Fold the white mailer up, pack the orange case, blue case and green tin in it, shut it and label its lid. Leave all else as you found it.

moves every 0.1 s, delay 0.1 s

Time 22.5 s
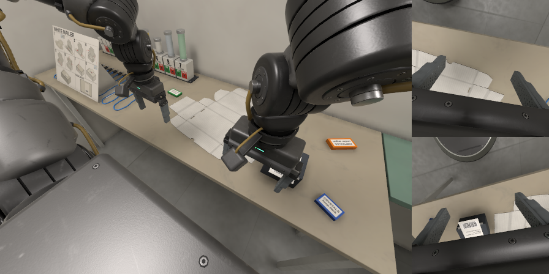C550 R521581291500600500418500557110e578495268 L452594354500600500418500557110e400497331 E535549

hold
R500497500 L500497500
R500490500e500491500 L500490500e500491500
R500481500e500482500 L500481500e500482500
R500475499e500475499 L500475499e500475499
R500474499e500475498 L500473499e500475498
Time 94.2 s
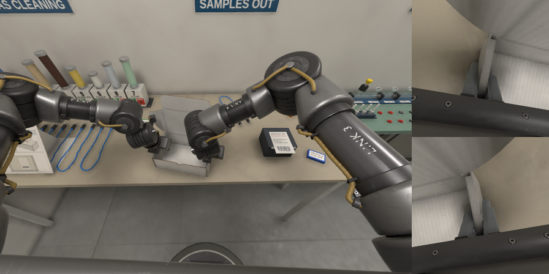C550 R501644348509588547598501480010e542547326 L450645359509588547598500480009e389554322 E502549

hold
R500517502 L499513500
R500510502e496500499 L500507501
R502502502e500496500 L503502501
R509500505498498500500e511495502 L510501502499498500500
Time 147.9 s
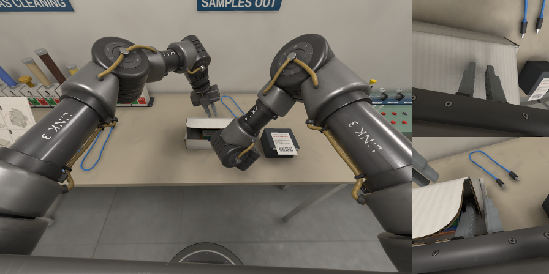C550 R526624365501546589600499499018e545539324 L504620382532595496595468497017e452542328 E502549

hold
hold
R500499498499500500500
R500495486497498502500e488485495
R501490474495496504500e487475493
R503485465491494506500
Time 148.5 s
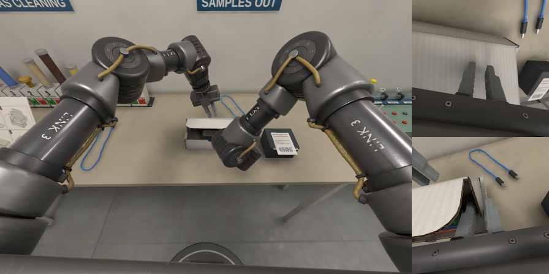C550 R526623363500547588600500500018e544537324 L504620382532595495595468497017e452542328 E502549

R504481461487492507500
R499476460485490508500
R488472462485490508500e571469493
R466469471488491508500e537472490
R447471483493493506500
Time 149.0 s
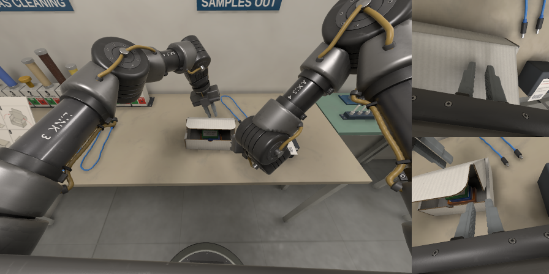C550 R525613345483563576598513512018e562520321 L504620382532595496595468497018e452542328 E502549

R435478499497495503500 L499503500
R436486511500498501500
R458493512
R482497506
R498499502
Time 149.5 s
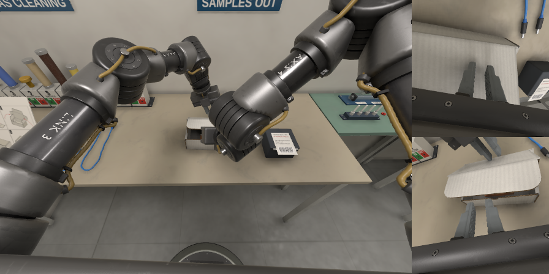C550 R499604343475566571597518518018e553513318 L505620382533594496594467497017e453542328 E502549

hold
hold
hold
hold
R500501501
R499501502
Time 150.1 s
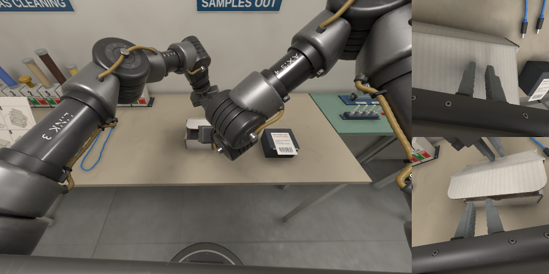C550 R498603344474566571597519518018e552513318 L504620382532595496595468497017e452542328 E502549

hold
hold
hold
R498504505501500500500 L500501499
R496507510502500500500 L500501498
R495508510
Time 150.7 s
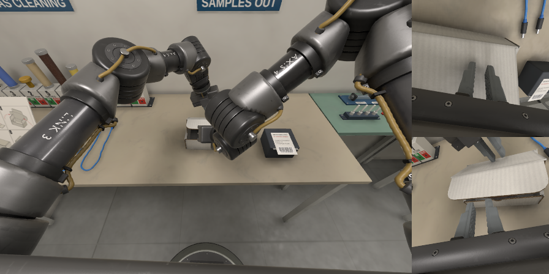C550 R498604345474565571597519518018e552514318 L504620382532595496595468497018e452542328 E502549

R497507507 L499501499
R499509505 L499501499
R499513504e497510503
R499515505e498512504
R499514506
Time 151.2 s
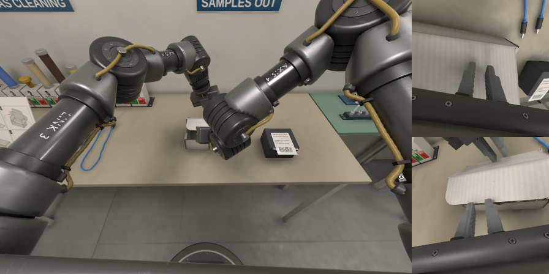C550 R496609348474565572597518518018e552519320 L504620382532595496595468497018e451542328 E502549

R500515507 L500503498
R501517508
R501519510 L500504497
R501520511
R501519512 L500504497
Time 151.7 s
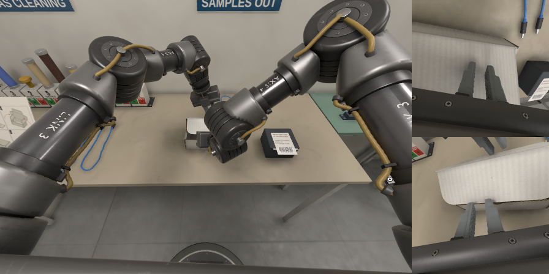C550 R496616350474565572597518518018e553527323 L504620382532595497595468497017e451541328 E502549

R501516512 L500504497
R501513511496501500500 L500505497
R501510508490500500500e517502501 L500506497
R501509508487500501500e521498500 L500506497
R501510509486500501500e519503501 L500507496
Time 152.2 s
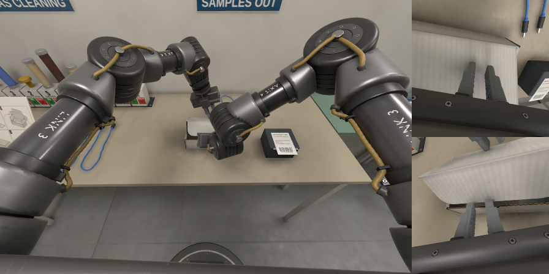C550 R497624354475569568597519516018e558533325 L504621381532595496595468497017e450542328 E502549

R501511507488500501500e515505501 L500508496
R501510505491500501500 L500509496
R501507502495500500500 L500511496
R501503499 L500513496
R502498491 L500515497
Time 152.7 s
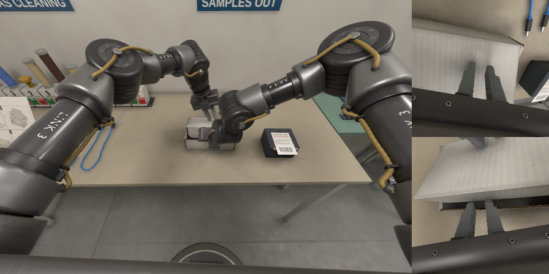C550 R497629357474579555597523512018e565535325 L504623379532595496595468497018e449543329 E502549

R506494484 L500515498
R515490481 L500513499
R525487481 L500511500
R528485485 L500508501
R525487490 L500507501
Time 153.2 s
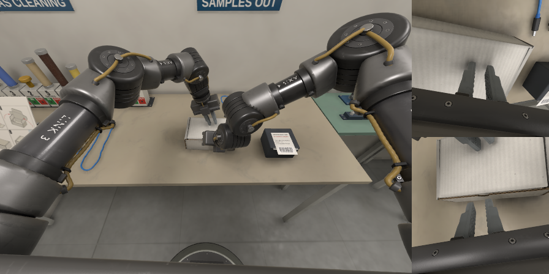C550 R502625349474580555597523512018e569531324 L504629378532595496595468497017e448546329 E502549

R515493496
R506498499
L500505501
hold
hold
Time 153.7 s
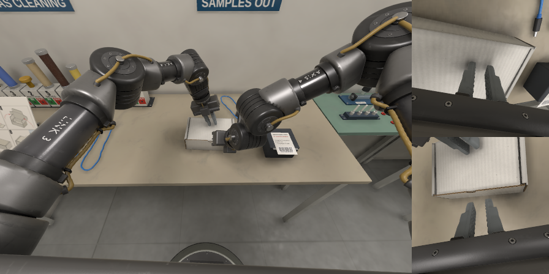C550 R509621347474580555597523513018e575528323 L504629378532595496595468497017e448547329 E502549

R526500495500510510537e532504495 L493484498500497500511
R551499489499521521500e568513487 L483467495500492500500
R567497484499526527500 L464465492500483499500
R567496482498526528500 L447477487499476499500
R562497482498524528500e610546441 L436488486499472498500
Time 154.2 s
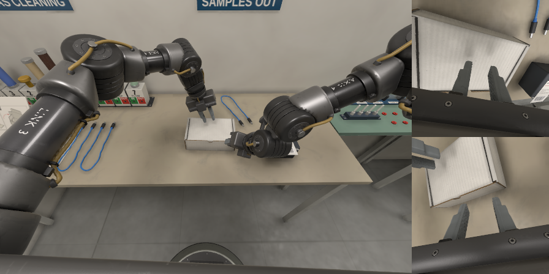C550 R524621343470574560590544491048e596532318 L498621376533595499594468508028e435540329 E502549

R558498484497522527500e605554420 L435492487498471497500
R561498485497522528500e595555401 L436493486498471496500
R564497485497521529500 L438492485498472496500
R566495485497520530500 L444492486499475496500e441501475
R566495484497519531500 L451494488498478496500
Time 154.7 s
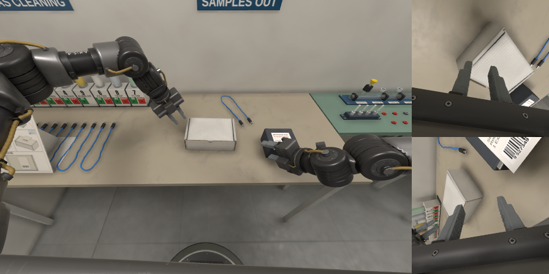C550 R555620335463562569550576459055e644556279 L467616369534593514578464551028e395541322 E502549

R557495486497517528500 L469496493499486497500
R549497489497514524500 L485499498
R531499494498508516500
R515501498
R502500500500501502500
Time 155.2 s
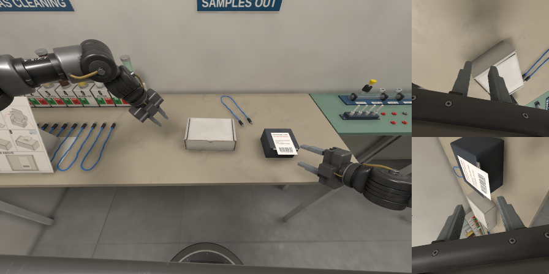C550 R581618329458549577502585447055e657558240 L453614366534592520564461567028e382541315 E502549

hold
R499500500
R499502502
R495508510
R491513518
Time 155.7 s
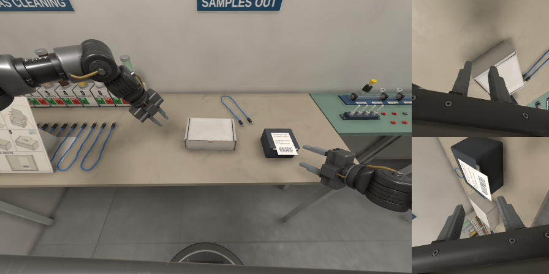C550 R582618329458548577500585447055e657558240 L453614366534592520564462567028e382541315 E502549

R488515522
R489514521
R490510518
R493507513
R496503507
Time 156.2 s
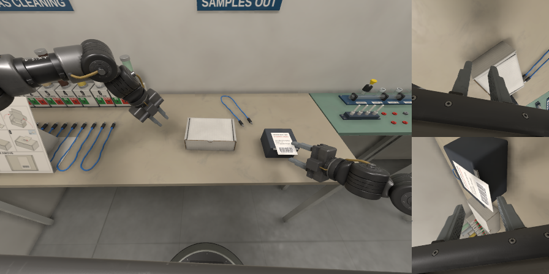C550 R577625339458548577500585447055e654562254 L453614366534592520564462567028e382541315 E502549

hold
R500500500
hold
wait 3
R500499499
hold
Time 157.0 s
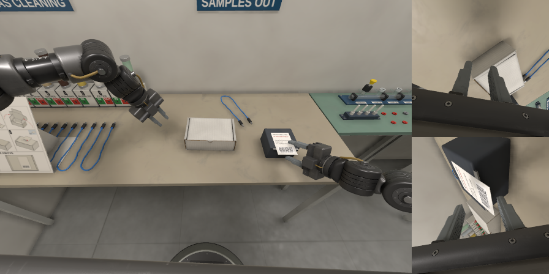C550 R576626340458548577500585447055e653563256 L453614366534592520564462567028e382541315 E502549

hold
hold
R500500500500500500460
R500500500500500500460
R500500500500500500460
R500500500500500500460
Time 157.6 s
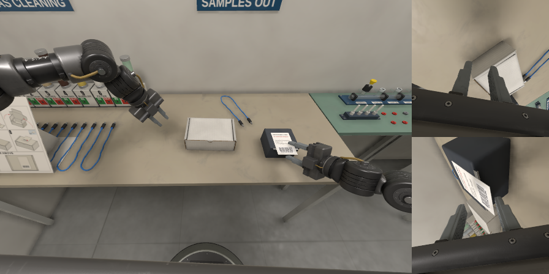C550 R576625340458548577500585447041e653562256 L453614366534592520564462567028e382541315 E502549

R500500500500500500466
hold
hold
hold
hold
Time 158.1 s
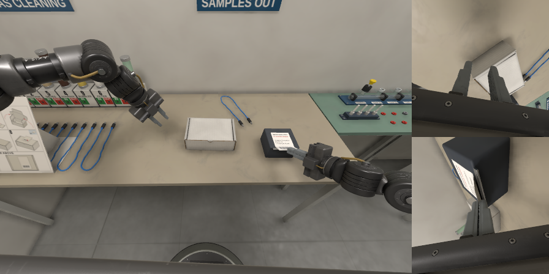C550 R576625340458548577500585447000e654562256 L453614366534592520564462567028e382541315 E502549

R500502503
R500499504
R500493505
R500484507
R499476508 L500500500
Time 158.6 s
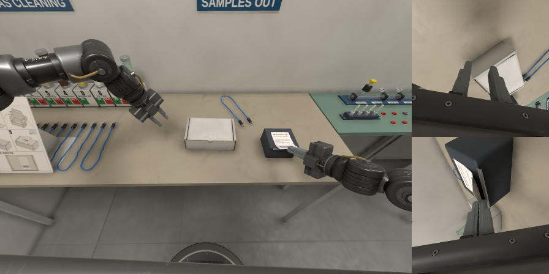C550 R576623341458548577500585447000e654562255 L453614366534592520564462567028e382541315 E502549

R500470510e502484500
R500467513
R500465514
R500463512
R493466511
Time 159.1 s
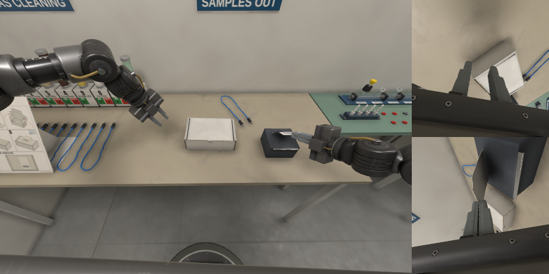C550 R576608346458548577500585447000e654555256 L453614366534592520564462567028e382541315 E502549

R471481514
R449497520
R438507525500501500500e469498575
R436509526e460497575
R437507524500501500500
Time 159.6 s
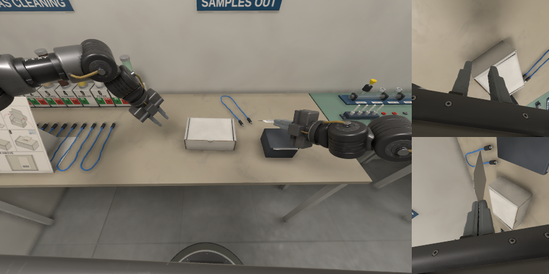C550 R557602355458548577499585447000e647552275 L453614366534592520564462567028e382541315 E502549

R437506523500501500500
R437507523
R437507524500501500500e439499553
R437508524e437498548
R440506523500501500500e438498541
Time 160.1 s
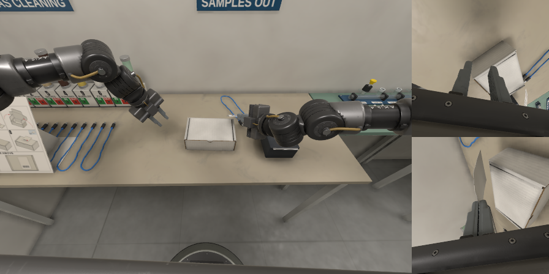C550 R525606367459548578498585447000e621551306 L453614366534592520564462567028e382541315 E502549

R449505519
R461503513
R480503507
hold
R501499500
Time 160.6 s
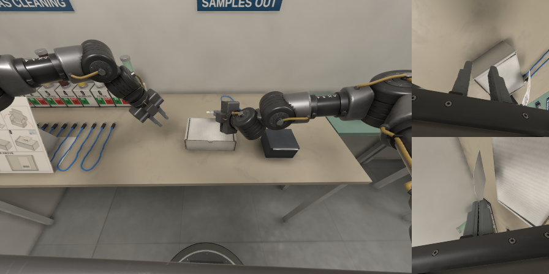C550 R506609374460548578498585447000e598552320 L453614366534592520564462567028e382541315 E502549

R501499499
hold
hold
R500503492
R501507484 L504500501499498500500
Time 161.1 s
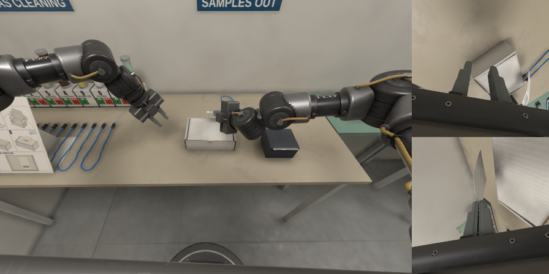C550 R506609374460548578498585447000e598552320 L453614366534592520564462567028e382541315 E502549

R501510480 L520502507493490499500
R500512482e499506499 L538504514487481498500
R500515485e499508500 L550506519483476497500
R500516487 L552506521482475498500
R500518488 L551506520483474499500
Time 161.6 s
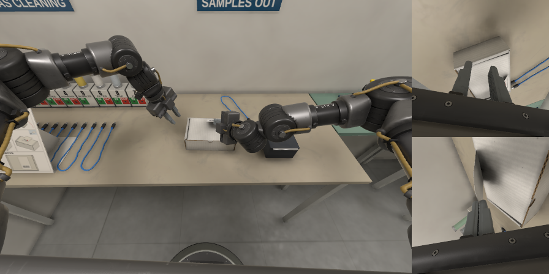C550 R506614366460548578498585447000e598556319 L468616372533594512543474586028e396542323 E502549

R499518489 L550505518484475500500
R500518491 L551507514486477500500
R500518494 L551510510488481500500
R500515497 L550514502492487501500
R500512498e497506500 L547516494496493501500
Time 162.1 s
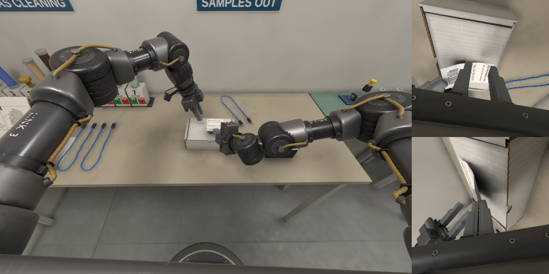C550 R506623361460548578498585447000e599564318 L493620379531595500508498600028e432546330 E502549

R499508499 L541515490499497500500
R499505499 L531513491
L517513495
L507515498
L500514500
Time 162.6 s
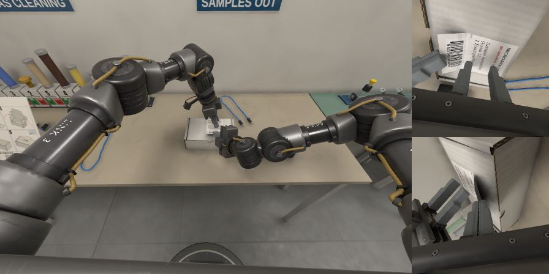C550 R506626361460548578498585447000e598566319 L509627376531595499503500600028e449551329 E502549

L499512500
L499507500
L499506500
R500501500500500500500
hold
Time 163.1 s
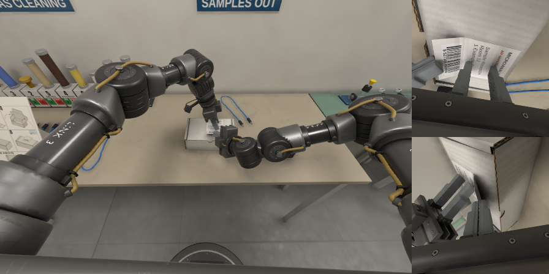C550 R506626362460548578498585447000e598566319 L509630376531595500503499600028e450553329 E502549

hold
R500499499500500500515
R500497498
R500496497
R500496494
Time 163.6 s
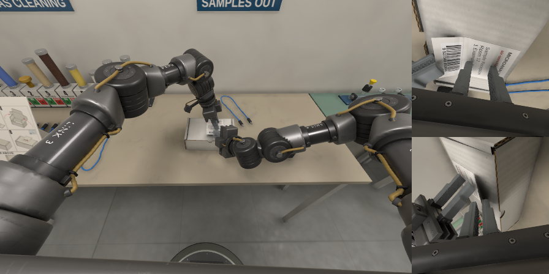C550 R506626361460548579498585448014e598566319 L509630376531595500503499600028e450553329 E502549

R502496489
R505496488
R508496487
R510496485499500500500
R511495487497501498500e503482502
